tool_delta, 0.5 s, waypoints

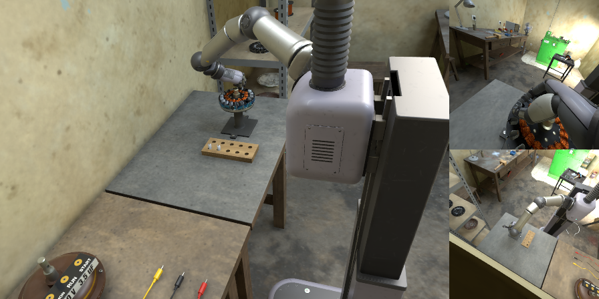R -3 621 1207, 24 83 51, 92 -3 -39, 2, tips 14 29 104, 14 50 106, 5 38 53, -9 36 46. Base. Camera 1586, -7 61 79, 99 11 0

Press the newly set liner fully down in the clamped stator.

R513497504495512495507t499495500i499505499m500498507r500498507 B500500500
